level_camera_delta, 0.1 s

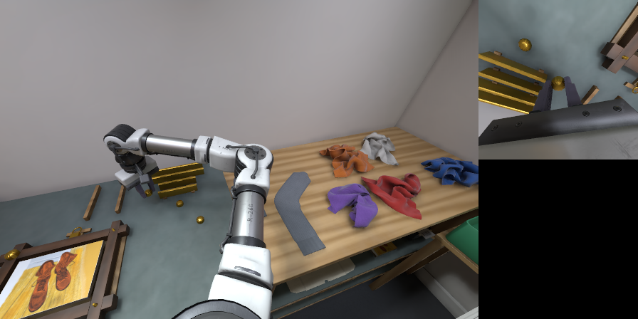R -326 490 417, -3 100 3, -57 1 -82, 25. Base. Camera 1429, 0 64 77, 100 0 0

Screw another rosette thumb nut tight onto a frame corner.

R465499453500479500475 B500500500
